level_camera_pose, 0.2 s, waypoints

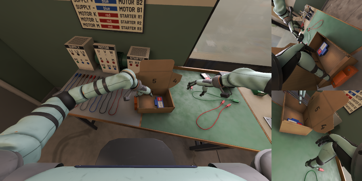R 367 457 332, 0 100 0, -72 0 70, 66, tips 13 0 104, 18 79 106, 3 78 105. L 52 471 305, 0 98 19, -100 0 -1, 60, tips 13 10 103, 13 -88 104, 5 -37 62. Base. Head 0 50. Camera 1435, 0 80 59, 100 0 0
R592614333500600500428500570066t500500500i500500500m500500500 L513618326500598519400500499060t500500500i500500500m500500500 B500500500 E500500

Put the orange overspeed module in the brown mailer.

L511617326500599514401501490059t500499500m500500499
